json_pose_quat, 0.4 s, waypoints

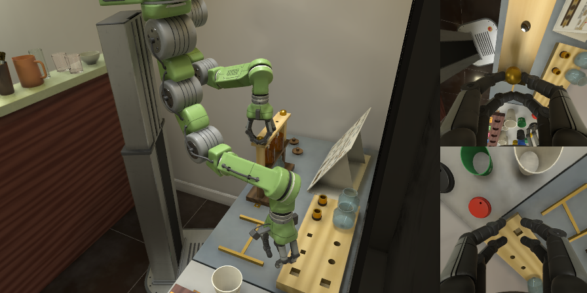R 370 -502 131, 0 0 -100, -48 88 0, 24, tips 19 -20 146, 18 20 147, -18 20 146, -18 -20 147. L 339 -85 273, -1 -7 -100, 97 -24 0, 21, tips 18 17 146, 18 -20 146, -18 -4 141, -18 5 141. Base. Camera 277 -1140 878, -7 86 -51, 100 5 -6
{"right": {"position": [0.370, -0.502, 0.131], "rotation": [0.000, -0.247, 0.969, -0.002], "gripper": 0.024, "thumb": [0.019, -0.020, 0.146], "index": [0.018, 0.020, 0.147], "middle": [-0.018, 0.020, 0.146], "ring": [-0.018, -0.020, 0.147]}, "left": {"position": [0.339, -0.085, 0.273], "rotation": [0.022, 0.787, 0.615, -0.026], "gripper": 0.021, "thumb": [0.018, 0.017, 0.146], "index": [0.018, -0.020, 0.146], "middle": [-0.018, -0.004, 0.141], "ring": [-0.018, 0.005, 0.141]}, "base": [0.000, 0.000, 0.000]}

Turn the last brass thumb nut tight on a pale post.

{"right": {"position": [0.369, -0.502, 0.131]}, "left": {"position": [0.328, -0.075, 0.274], "rotation": [0.007, 0.980, 0.195, -0.034], "gripper": 0.007, "thumb": [0.018, -0.016, 0.126], "index": [0.018, 0.028, 0.115], "middle": [-0.018, 0.027, 0.119], "ring": [-0.018, -0.026, 0.119]}, "base": [0.000, 0.001, 0.000]}
